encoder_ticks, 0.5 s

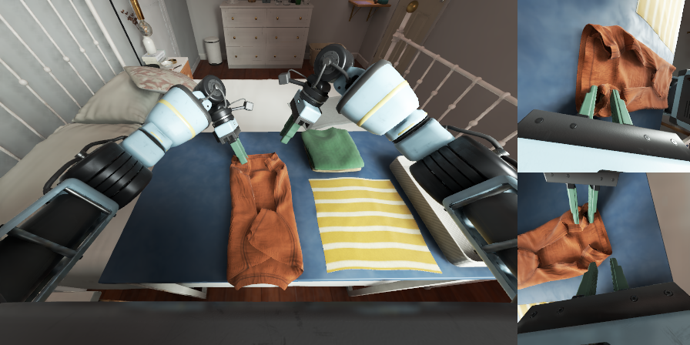R joints 107 19 -60 65 -91 93 -45, 624 -79 890, -8 43 -90, 100 -1 -10, 24. L joints 105 6 -59 41 -86 104 -48, 589 48 829, -44 -42 -79, -88 1 48, 25. Torso joints 336. Base. Head 0 52. Camera 213 0 1230, 62 0 -78, 0 -100 0
3270,2263,1370,2789,1011,3107,1536,24,3238,2120,1379,2520,1067,3235,1496,25,336,0,0,2048,2048,2634

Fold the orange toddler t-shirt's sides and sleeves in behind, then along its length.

3270,2263,1370,2789,1011,3107,1536,24,3249,2102,1376,2473,1063,3235,1469,16,336,0,0,2048,2048,2634
